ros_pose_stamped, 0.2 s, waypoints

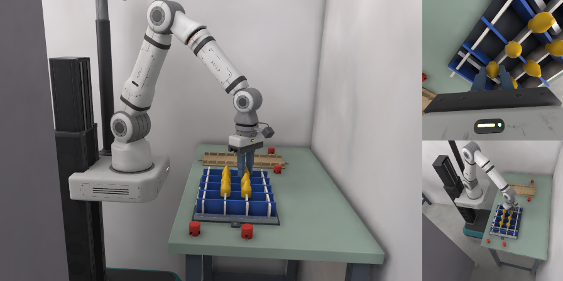R 471 -192 67, 1 0 -100, -67 -74 -1, 27. Camera 423 -1237 458, -6 96 -27, 100 6 2
pose: {position: {x: 0.4715, y: -0.1919, z: 0.0670}, orientation: {x: -0.933, y: 0.360, z: -0.008, w: 0.000}}
gripper: {position: 0.0267}

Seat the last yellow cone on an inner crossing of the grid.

pose: {position: {x: 0.4718, y: -0.1918, z: 0.0647}, orientation: {x: -0.931, y: 0.364, z: -0.002, w: -0.001}}
gripper: {position: 0.0004}
